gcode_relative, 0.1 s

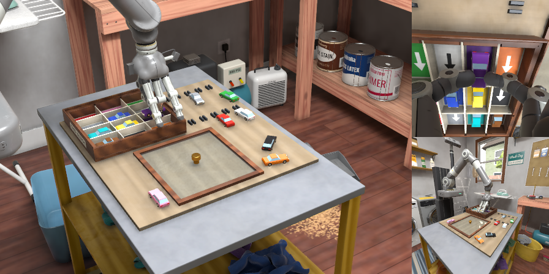R 593 115 76, 0 -3 -100, -1 -100 3, 12, tips 0 -20 158, 30 118 162, 0 16 160, -30 106 171. Base. Camera -33 -1313 914, 42 74 -52, 86 -51 -4

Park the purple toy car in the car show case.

G91 G1 X0.0 Y0.0 Z-5.7 A0.0 B0.0 C0.0 S0.0
